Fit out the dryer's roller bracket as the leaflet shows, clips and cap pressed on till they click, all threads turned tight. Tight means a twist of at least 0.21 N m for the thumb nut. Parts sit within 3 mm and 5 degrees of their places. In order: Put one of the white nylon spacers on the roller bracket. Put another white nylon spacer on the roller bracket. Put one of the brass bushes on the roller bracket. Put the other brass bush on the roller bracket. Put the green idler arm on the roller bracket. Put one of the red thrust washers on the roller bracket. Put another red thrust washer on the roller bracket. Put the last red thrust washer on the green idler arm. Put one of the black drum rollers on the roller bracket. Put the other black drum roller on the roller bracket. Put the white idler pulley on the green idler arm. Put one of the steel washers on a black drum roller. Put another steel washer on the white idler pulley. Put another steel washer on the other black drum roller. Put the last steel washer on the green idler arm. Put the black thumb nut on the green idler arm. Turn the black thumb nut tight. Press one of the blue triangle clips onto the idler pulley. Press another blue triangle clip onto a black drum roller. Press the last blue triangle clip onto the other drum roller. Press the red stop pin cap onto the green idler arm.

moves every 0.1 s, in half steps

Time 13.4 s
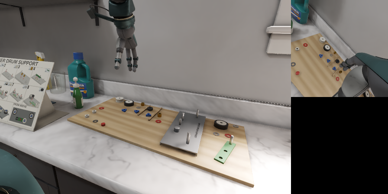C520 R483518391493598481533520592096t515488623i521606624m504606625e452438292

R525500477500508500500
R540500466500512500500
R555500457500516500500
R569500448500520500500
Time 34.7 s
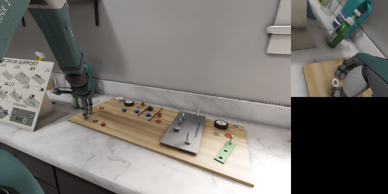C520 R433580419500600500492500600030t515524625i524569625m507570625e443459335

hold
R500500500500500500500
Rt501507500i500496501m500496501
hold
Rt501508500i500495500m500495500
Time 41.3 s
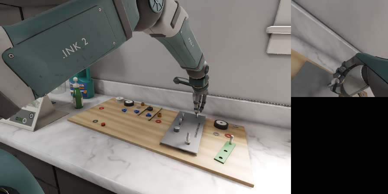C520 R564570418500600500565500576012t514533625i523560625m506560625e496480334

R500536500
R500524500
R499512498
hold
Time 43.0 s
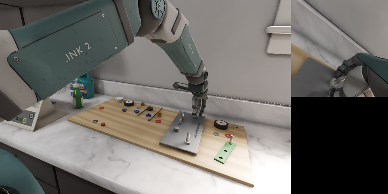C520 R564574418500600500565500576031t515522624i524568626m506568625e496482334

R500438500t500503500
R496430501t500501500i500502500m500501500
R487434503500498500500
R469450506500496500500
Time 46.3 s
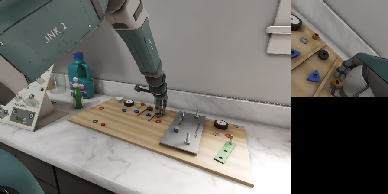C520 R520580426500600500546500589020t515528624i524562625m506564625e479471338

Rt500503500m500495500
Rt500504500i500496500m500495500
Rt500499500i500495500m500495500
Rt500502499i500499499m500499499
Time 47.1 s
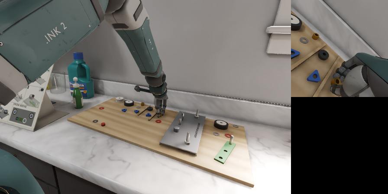C520 R520580426500600500546500589013t515531624i524559625m506559625e479471338

Rt500506498m500496498
hold
R500498500
R500486500
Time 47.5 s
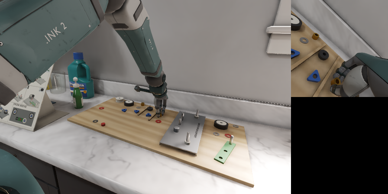C520 R520580426500600500546500589013t515531624i524559625m507559625e479471338

R500470500
R502444499
R508424494500502500500
R524420486500506500500
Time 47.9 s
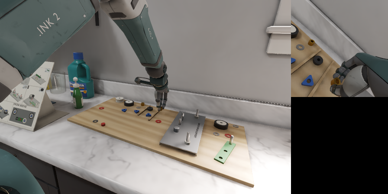C520 R521571426500600500546500589013t515531624i524559625m507559625e477466334

R543430474500510500500
R563454463500512500500
R575476456498514501500
R577492455498516501500
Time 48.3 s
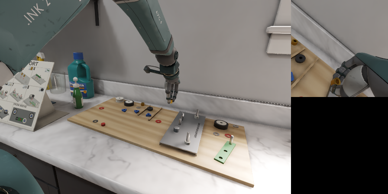C520 R533558419500600500554500584013t515531624i524559625m507559625e479461328

R569502461500514500500
R552520469500510500500
R537536479500506500500
R521538488
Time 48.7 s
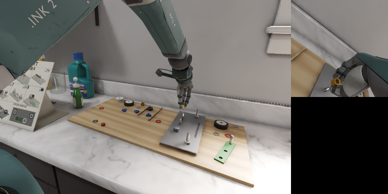C520 R544562412499600500561500579013t515531624i524559625m507559625e485463327

R508528494
R502514496502500499500
hold
R500500500500500500500
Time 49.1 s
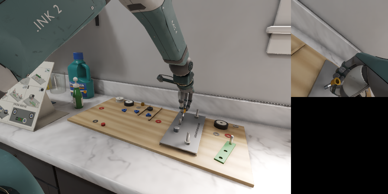C520 R545566411500600500561500579013t515531624i524559625m507559625e486465328

hold
hold
R500504500
R497506500
R497508500
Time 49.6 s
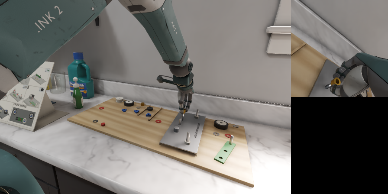C520 R545567411500600500561500579013t515531624i524559625m507559625e486465328

R499506498
R500504500
hold
hold
hold
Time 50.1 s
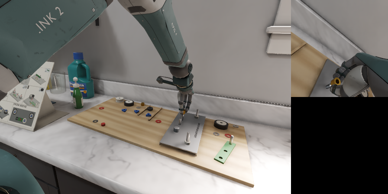C520 R545567411500600500561500579013t515531624i524559625m507559625e486465328

R500510500
R500520500
R500532500
R500538500
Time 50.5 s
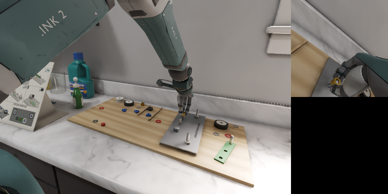C520 R545572411500600500561500579013t515531624i524559625m507559625e487467329

R500530500
R500520500
hold
Rt501507499
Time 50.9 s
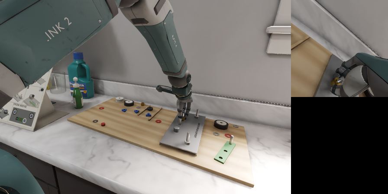C520 R545576411500600500561500579013t515531624i524559625m507559625e488470331

hold
hold
Rt501505498m500498499
Rt500502500i500499500m500499500
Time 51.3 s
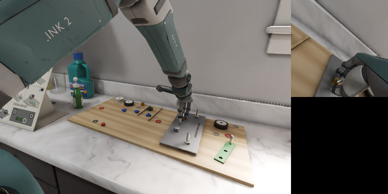C520 R545576411500600500561500579013t515531624i524559625m507559625e488469331

Rt500499500i500501500m500501500
Rt500497500i500503500m500503500
Rt500495500i500505500m500505500
Rt500495500i500508500m500508500
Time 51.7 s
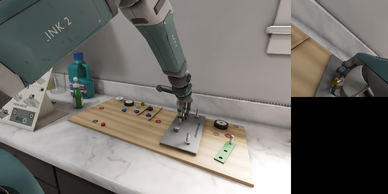C520 R545576411500600500561500579017t515528624i524561625m507561625e488469331

Rt500498500i500506500m500506500
hold
R500498497
R500486497
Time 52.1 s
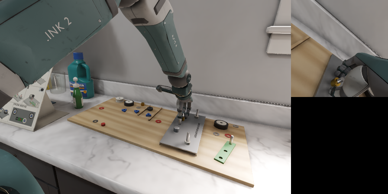C520 R545576411500600500561500579027t515525624i524568625m507568625e488469331

R500470500
R500448500
R497434502
R490436510501500502500
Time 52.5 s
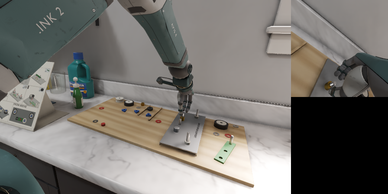C520 R545566411500600500561500579027t515525624i524568625m507568625e486465328

R480448520
R469470535504500505500
R459488548507500505500
R443498560508500507500
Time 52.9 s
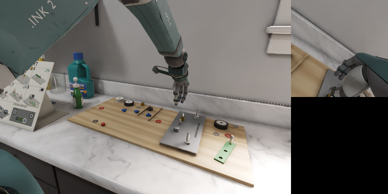C520 R539559418497600503561499579027t515525624i524568625m507568625e482463328

R432500572507500509500
R427500578507500509500
R425502579507500509500
R425500579509500511500
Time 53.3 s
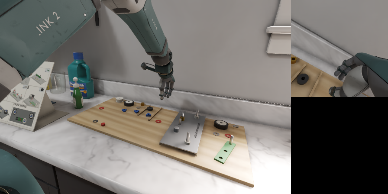C520 R524559435490599508561499579027t515525624i524568625m507568625e478467335

R425500579510500510500
R427500575509502511500
R432502572507502509500
R440512563507502509500
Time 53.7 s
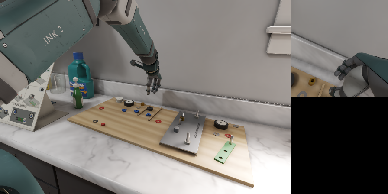C520 R508559451482597514561500579027t515525624i524568625m507568625e473474343

R451526551506502508500
R464548536504500505500
R477564523502500503500
R489556511
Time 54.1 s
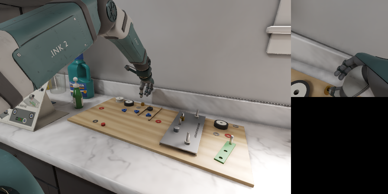C520 R500567459479596517562500579027t515525624i524568625m507568625e471482349

R497538502
R500518500
hold
hold
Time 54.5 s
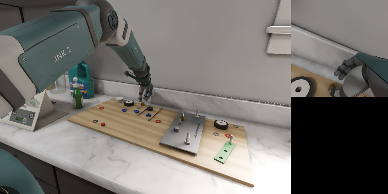C520 R499574460478596517562500578027t515525624i524568625m507568625e471485351

hold
R500506497
R500514497
R500520497
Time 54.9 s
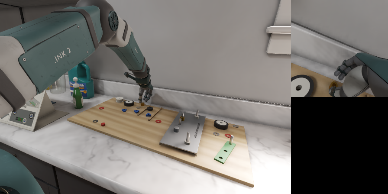C520 R499576460478596517562500578027t515525624i524568625m507568625e471486351

R500524497
R500520500
R500514500
hold
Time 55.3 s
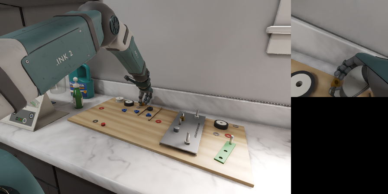C520 R499579460478596517562500578027t515525624i524568625m507568625e471488352

hold
Rt500505500i500495500m500495500
hold
Rt500505500i500495500m500495500
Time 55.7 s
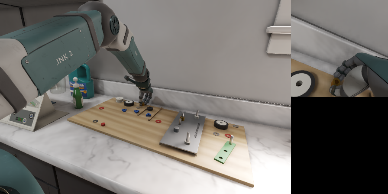C520 R499579460478596517562500578020t515529624i524564625m507564625e471488352

Rt500504500i500495500m500495500
Rt500504500i500495500m500495500
Rt500502500i500495500m500495500
Rt500502499i500499499m500499499
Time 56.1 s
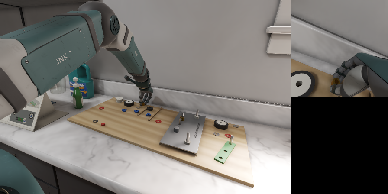C520 R499579460478596517562500578014t515530625i524559626m507560626e472488352

Rt500507498i499498499m499498499
Rt501510497m499498498
Rt501508498i499497499
Ri500496499m500496499
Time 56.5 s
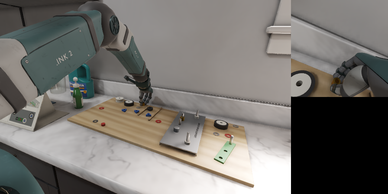C520 R499579460478596517562500578013t515532624i524560625m506561625e471488352

Rm500496499
Rt500507498
hold
R500492500
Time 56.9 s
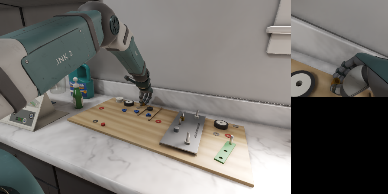C520 R499579460478596517562500578013t515532624i524560625m506560625e472488352

R500480500
R502460499
R503442495
R512432483500502500500
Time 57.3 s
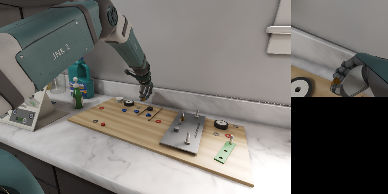C520 R500570459478596518562500578013t515532624i524560625m506560625e471483350

R521432468500504500500
R531444452500508500500
R540462441498510501500
R548480432498510501500
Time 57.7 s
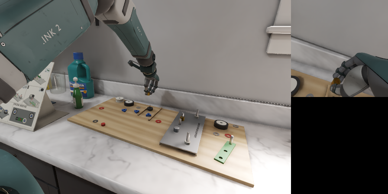C520 R507559448479596519567500574013t515532624i524560625m506560625e472472342

R551492426500512500500
R557498420500514500500
R560500415500514500500
R562500413498514501500
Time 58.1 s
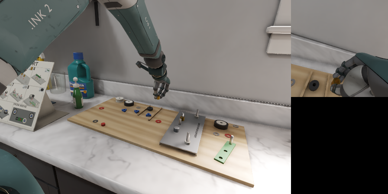C520 R518559433481596521573499568013t515532624i524560625m506560625e475463333

R560500412498516501500
R560500412498516501500
R560500415500516500500
R555500424500514500500
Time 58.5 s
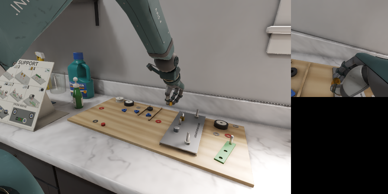C520 R532559413484596524582500557013t515532624i524560625m506560625e478457324

R548500434500512500500
R539508446498510501500
R531516455498508501500
R522530470500506500500
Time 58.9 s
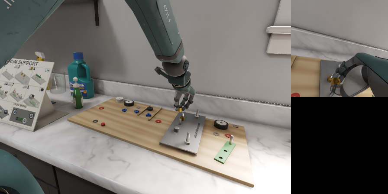C520 R539560403486596524586500551013t515532624i524560625m506560625e480455319

R514538482500504500500
R507532492
R503522498
R502510499t501507498i499496498
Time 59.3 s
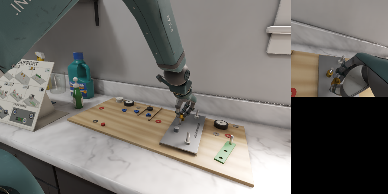C520 R540567400486596524587500550013t515532624i524559625m506560625e483458321

hold
hold
hold
R499504498
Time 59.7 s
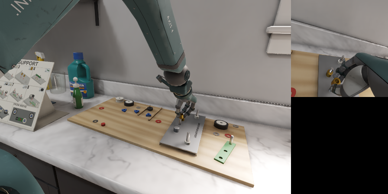C520 R540567400486596524587500550013t515532624i524559625m506560625e483458321

R497508500
R497508500
R500506500
hold
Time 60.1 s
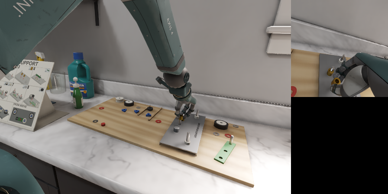C520 R540569400486596524587500550013t515532624i524559625m506560625e483458321

R500502500
hold
hold
R500506500
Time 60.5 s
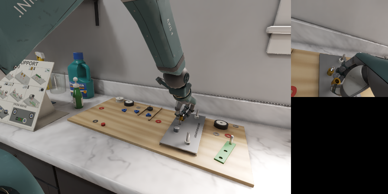C520 R540569400486596524587500550013t515532624i524559625m506560625e484459321

R500516500
R500524500
R500528500
R502524499
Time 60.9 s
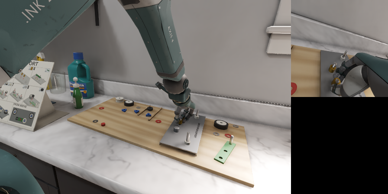C520 R540575400486596524587500550013t515532624i524559625m506560625e485461323

R502516499
R500506500
hold
hold
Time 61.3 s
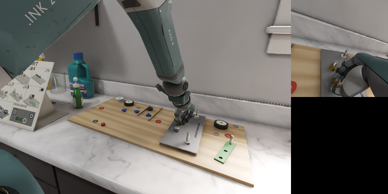C520 R540576400486596524587500550013t515532624i524559625m506560625e486462324

hold
Rt501506499i499497500
Rt500502500i500499500m500499500
Rt500499500i500501500m500501500
Rt500497500i500503500m500504500
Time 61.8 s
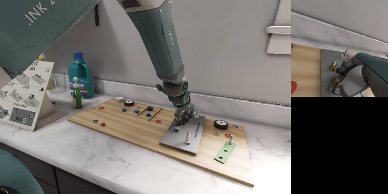C520 R540576400486596524587500550014t515530625i524560625m506560625e486462324

Rt500495500i500505500m500506500
Rt500495500i500506500m500508500
Rt500498500i500505500m500507500
Rm500506501
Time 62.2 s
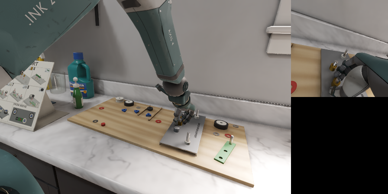C520 R540576400486596524587500550026t515526624i524566625m506568625e486462324

R500498500
R500488500
R500476500t500494500i500507500m500506500
R500458500t500484500i500516500m500513500
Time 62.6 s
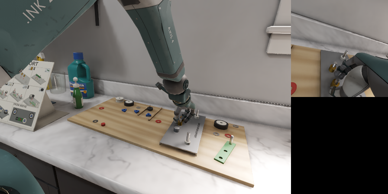C520 R540573400486596524587500550031t515525624i524569625m506572626e485461323

R500446500
R500450497498496497500
R502464496495492497500m500502500
R503482495492488493500
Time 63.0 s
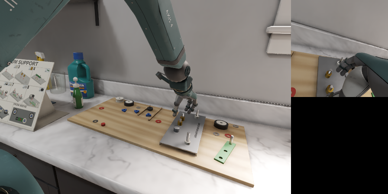C520 R540564400487597522585500552057t515511624i524583625m506584626e482456319

R503494495491484492500
R504498492487480490500
R507498489484476487500
R506498488484476487500
